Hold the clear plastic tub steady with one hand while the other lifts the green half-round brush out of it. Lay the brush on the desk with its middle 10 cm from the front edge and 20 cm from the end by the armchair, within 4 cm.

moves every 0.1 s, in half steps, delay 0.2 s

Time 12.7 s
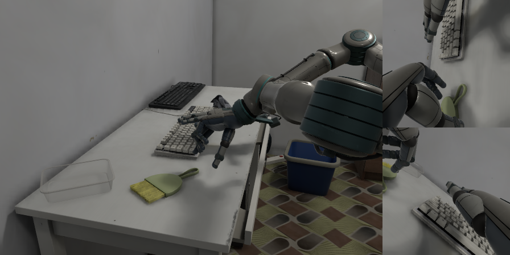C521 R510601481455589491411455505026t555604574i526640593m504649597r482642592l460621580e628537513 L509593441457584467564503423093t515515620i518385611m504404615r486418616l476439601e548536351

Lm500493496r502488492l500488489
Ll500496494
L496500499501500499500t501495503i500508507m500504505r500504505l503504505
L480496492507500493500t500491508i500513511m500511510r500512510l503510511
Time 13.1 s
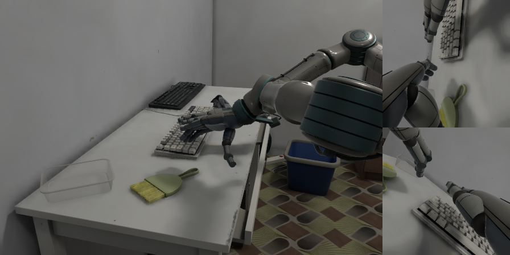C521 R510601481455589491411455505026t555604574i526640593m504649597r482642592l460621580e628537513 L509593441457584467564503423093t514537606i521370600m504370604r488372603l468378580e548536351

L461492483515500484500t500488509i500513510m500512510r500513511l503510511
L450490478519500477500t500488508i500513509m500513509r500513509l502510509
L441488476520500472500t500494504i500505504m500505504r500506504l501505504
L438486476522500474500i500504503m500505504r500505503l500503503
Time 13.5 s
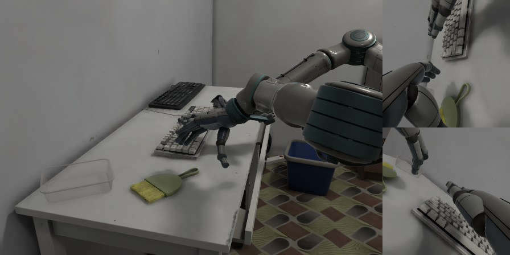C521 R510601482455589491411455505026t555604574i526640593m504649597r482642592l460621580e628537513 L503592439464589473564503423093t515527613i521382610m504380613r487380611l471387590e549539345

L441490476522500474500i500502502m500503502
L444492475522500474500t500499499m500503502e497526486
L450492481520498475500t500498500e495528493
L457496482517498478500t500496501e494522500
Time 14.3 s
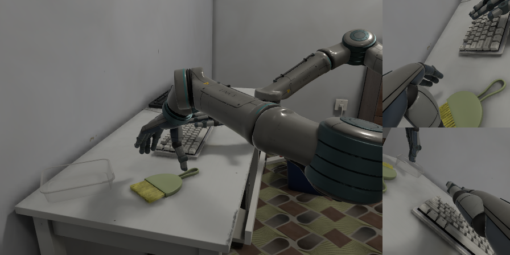C521 R510601481455589492411455505026t555604574i526640593m504649597r482642592l460621580e628537513 L483589431499600499565500424093t515519617i521389615m504387618r488387615l472391593e548547341

Lm500499500
hold
hold
L501520499
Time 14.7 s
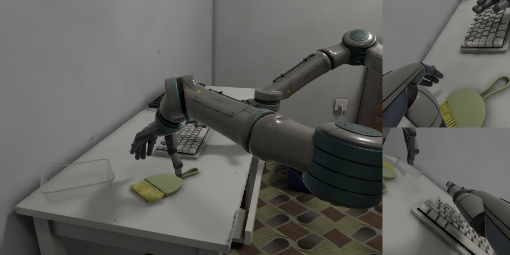C521 R510601481455589491411455505026t555604574i526640593m504649597r482642592l460621580e628537513 L481592431500600500565500424093t515518618i521388615m504387618r488387615l472391593e547548341

L503540500500502500500
L503546500
L500542500
L500534500
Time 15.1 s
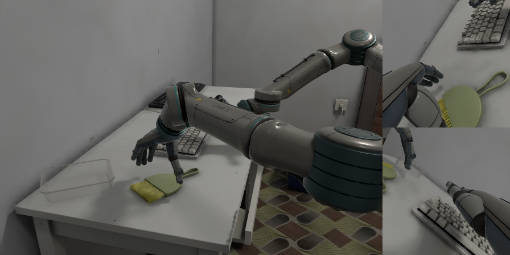C521 R510601481455589491411455505026t555604574i526640593m504649597r482642592l460621580e628537513 L481599430500600500564500423093t515518618i521389615m504387618r488387615l472391593e547550341

L500524500
L500512500
hold
hold
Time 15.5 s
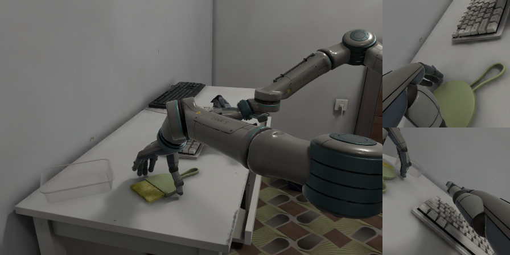C521 R510601481455589491411455505026t555604574i526640593m504649597r482642592l460621580e628537513 L481604430500600500564500423093t515518618i521389615m504387618r488387615l472391593e547552341

Lt500495503i500507504m500505503r500504503l500504503
hold
Lt500495502i500508504m500505503r500505503l500508505
Li500507503m500505503r500507502l500507504
Lt500495502m500505502r500507502
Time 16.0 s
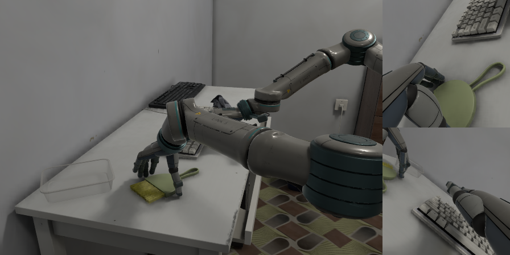C521 R510601481455589491411455505026t555604574i526640593m504649597r482642592l460621580e628537513 L481604431500600500564500423093t515514620i521394618m504391621r488390617l471395596e547552341

Lt500497501i500504501m500506501l500501501
Lt500497501i500504501m500505500r500506500
Lt500497500m500504500r500505500
Lt500497500i500499500m500505500r500505500l500501501
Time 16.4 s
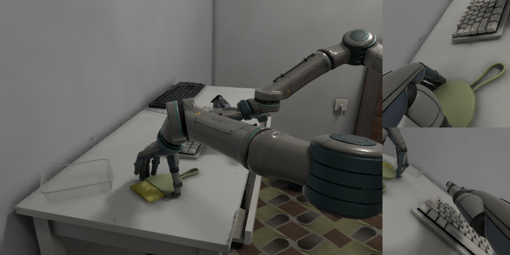C521 R510601481455589491411455505026t555604574i526640593m504649597r482642592l460621580e628537513 L481604431500600500564500423093t515510622i521401620m504397623r488397619l471400599e547552341

Lt500501500i500494498m500505500r500505500l501503502
Lt500499500m500499500r500501500
Lt500486502i500502500m500502500r500501500
Lt500472502i500510503m500504501r500499500l500501501
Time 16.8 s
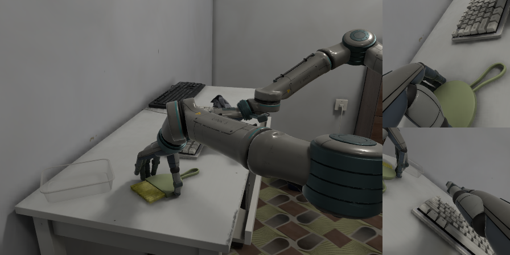C521 R510601481455589491411455505026t555604574i526640593m504649597r482642592l460621580e628537513 L481604431500600500564500423093t515510622i521398620m504401623r488403619l472402600e547552341

Lt501465501i500515504m500510501r500504501
L500492500t500469500m500513501r500508502
L500478500t500469499i499514503m500515500r501510502l500501501
L500464500
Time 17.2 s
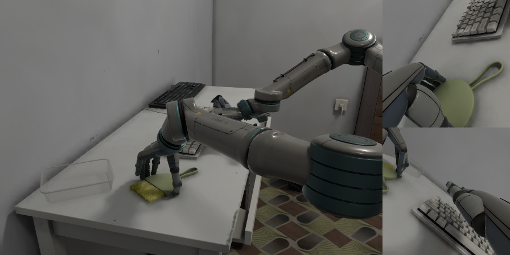C521 R510601481455589491411455505026t555604574i526640593m504649597r482642592l460621580e628537513 L481604430500600500564500423089t516504623i521401620m504399623r487400619l472404601e547551341

L500458500r501507501e500490503
L501466501t499467499i500511502m501512500e500498500
hold
L500498500
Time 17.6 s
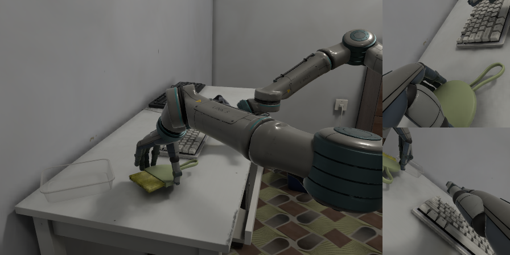C521 R510601481455589491411455505026t555604574i526640593m504649597r482642592l460621580e628537513 L481596431500600500564500423089t516505622i521402621m503400623r487402619l472405602e547550341

hold
hold
L520504494501500499500t498468500m501513501r501508501
L538508486
L549510480503500500500
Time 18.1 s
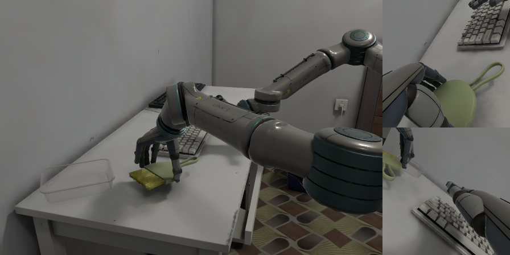C521 R510601481455589491411455505026t555604574i526640593m504649597r482642592l460621580e628537513 L481596431500600500564500423089t516505622i521401620m504400623r487401619l472405602e547550341

L554510479506500500500
L552514482
L543516485501500499500
L527518492501500499500
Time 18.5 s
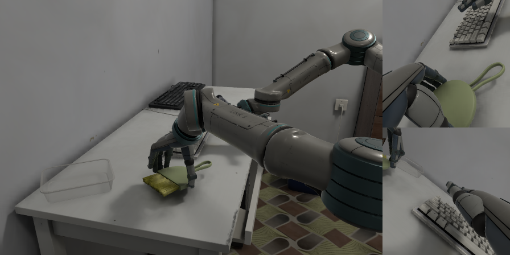C521 R510601481455589491411455505026t555604574i526640593m504649597r482642592l460621580e628537513 L491598427500600503564502424089t516505623i521402621m504400623r488401619l472405602e551550331

L513520495t497468499
L504520498
L500514500
L500510500
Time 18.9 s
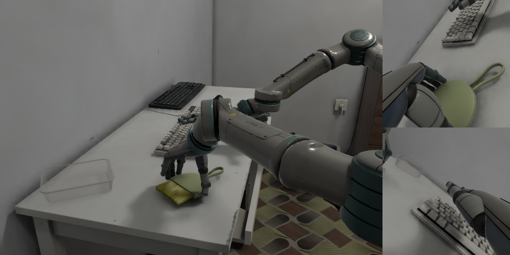C521 R510601481455589491411455505026t555604574i526640593m504649597r482642592l460621580e628537513 L498602424500600504565503424089t515505622i521402621m504400623r488401619l472405602e553551326

L500508500
L500506500
hold
Lt500468499i499511502
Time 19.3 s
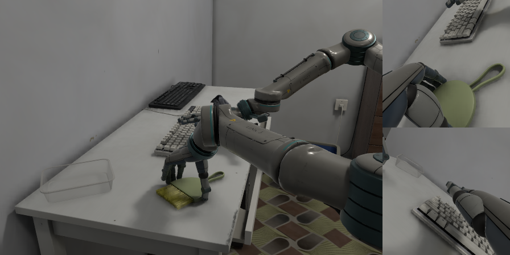C521 R510601481455589491411455505026t555604574i526640593m504649597r482642592l460621580e628537513 L498604424500600504564503424089t514505622i521402621m504400623r488401619l472405602e553552326

hold
Lt500476501i499508502m501510501r500506501
Lt500492501i500503500m500503500r500502500
Lt500501500i500499499m500499500r500499500l500499500
Lt500503500i500496498m500497500r500498500l500497499
Lt500505499i500495497m500495500r500496500l500496498
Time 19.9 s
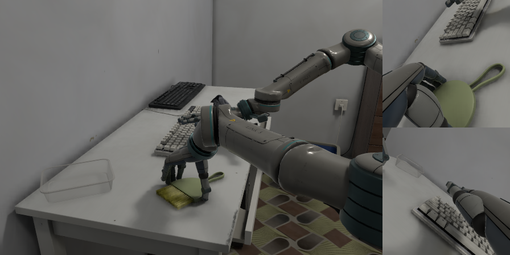C521 R510601481455589491411455505026t555604574i526640593m504649597r482642592l460621580e628537513 L498604424501600503564502424092t515506622i521401620m504399623r487400619l472404602e553552326

Lt498511495i500487493m500488495r500486495l501491494
Li500491496r500488496
Lt500506497i500495498m500494496
Lt502502499i500499500l499496497
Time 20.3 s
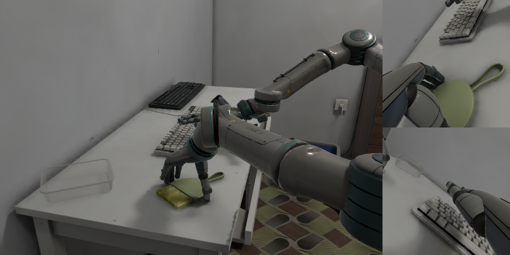C521 R510601481455589491411455505026t555604574i526640593m504649597r482642592l460621580e628537513 L498605424500600504564502424093t514514620i521392615m504391621r487391617l472398598e553552326

L500496500l499496497
L500490500
L500470500e501498499
L500448500e501490501
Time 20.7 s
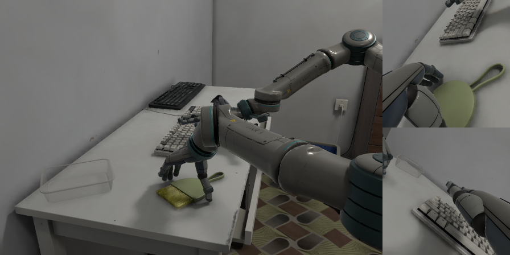C521 R510601481455589491411455505026t555604574i526640593m504649597r482642592l460621580e628537513 L498604424500600504564503424093t515518618i521389615m504387618r487386615l472392594e553551326

L500434500e503486500
L499426501
L499436501
L500450500
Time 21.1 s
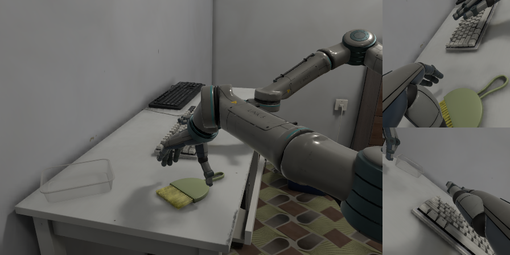C521 R510601481455589491411455505026t555604574i526640593m504649597r482642592l460621580e628537513 L498590424500600504564503424093t515518618i521389615m504387618r487386615l472391593e553549326

L500472500
hold
hold
hold
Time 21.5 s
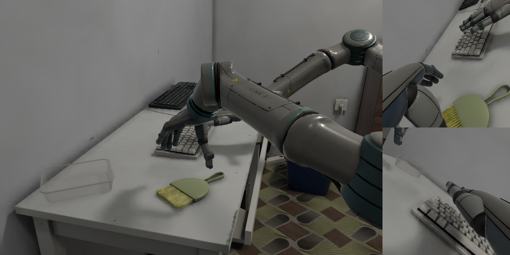C521 R510601481455589491411455505026t555604574i526640593m504649597r482642592l460621580e628537513 L498583424500600504564503424093t515518618i521389615m504387618r487386615l472391593e554546327

hold
hold
hold
L500500500
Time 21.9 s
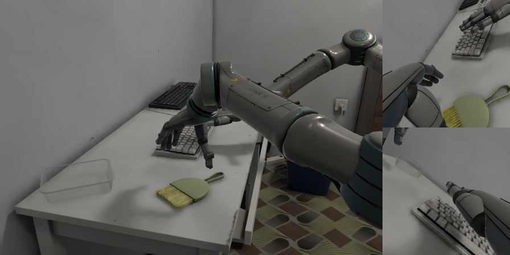C521 R510601481455589491411455505026t555604574i526640593m504649597r482642592l460621580e628537513 L498583424500600504564503424093t515518618i521389615m504387618r487386615l472391593e554546327

hold
hold
hold
hold
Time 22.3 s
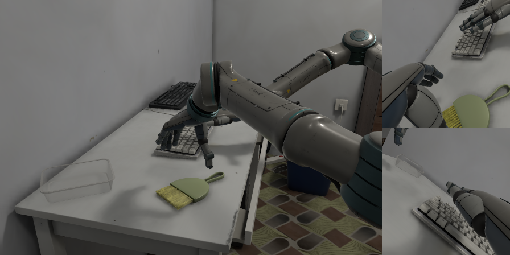C521 R510601481455589491411455505026t555604574i526640593m504649597r482642592l460621580e628537513 L498583424500600504564503424093t515518618i521389615m504387618r487386615l472391593e554546327

done
